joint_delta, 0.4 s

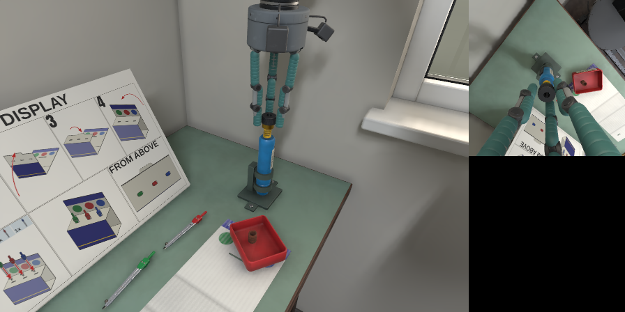R joints 29 -6 37 100 -13 50 -122, 554 -225 989, 0 0 -100, -100 7 0, 35. Torso joints 847. Base. Camera 323 268 1258, 44 -70 -56, -84 -54 2

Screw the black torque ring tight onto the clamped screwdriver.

R499501500500500500504483 B500500500
